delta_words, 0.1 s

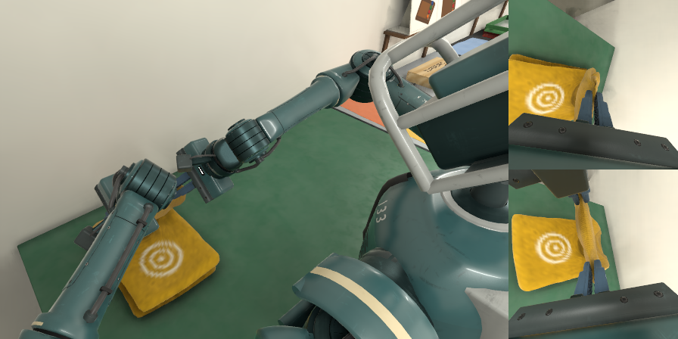R -166 461 524, -72 67 16, -50 -67 55, 6. L -266 460 438, -56 73 38, -50 -67 55, 6. Base. Camera 638, -1 62 79, 100 1 0

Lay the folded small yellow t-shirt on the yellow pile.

R right 8 down 10 near 10 tipnear 2 tipright 1 close 2 L right 8 down 10 near 10 tipnear 1 tipright 1 close 2
